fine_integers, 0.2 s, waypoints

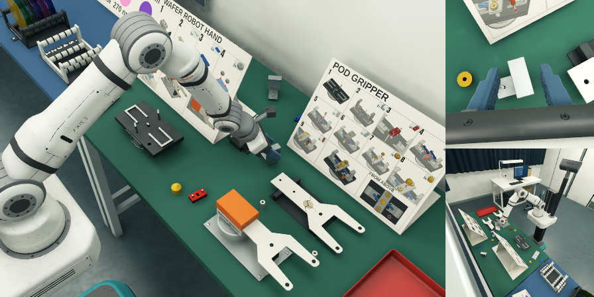R 715 -115 64, 57 -23 -79, -38 -92 -1, 48. Base. Camera 25 -741 1142, 41 51 -76, 78 -63 0
71487,-11520,6414,28083,-5583,9670,4823,0,0,0

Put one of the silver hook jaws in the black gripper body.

71476,-11553,6382,28104,-5514,9668,982,1,-1,-3
